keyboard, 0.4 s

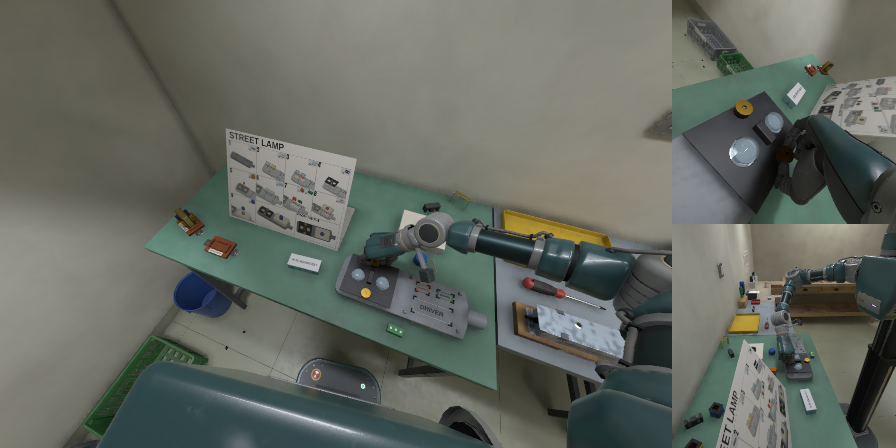R 113 614 284, -1 100 5, -99 -1 10, 8, tips 14 32 107, 20 65 109, 7 45 69, -10 42 62, -21 41 56. Base. Camera 1510, 0 82 57, 100 0 0

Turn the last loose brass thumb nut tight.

> z5 thumb -2 -15 4 index -3 16 5
